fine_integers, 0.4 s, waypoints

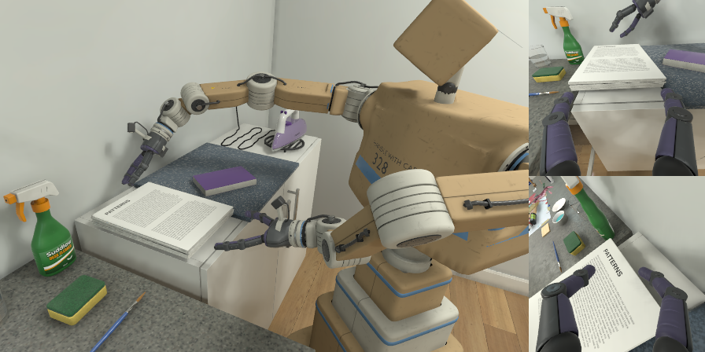R 695 -358 97, 63 42 -65, 21 -90 -37, 65, tips 0 -41 146, 0 41 147. L 463 -109 57, 68 -68 -25, -71 -71 0, 126, tips 0 75 146, 0 -74 147. Camera 655 513 533, -34 -82 -45, -93 36 5
69463,-35766,9688,-25168,-853,-9801,6451,0,-4060,14616,0,4050,14678,46264,-10919,5684,20083,-8332,15491,12610,0,7455,14602,0,-7404,14656

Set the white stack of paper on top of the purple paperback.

72295,-34946,8886,-24833,-798,-10558,6498,0,-4086,14618,0,3999,14708,47072,-11797,4417,20204,-8351,15350,12610,0,7455,14602,0,-7408,14653
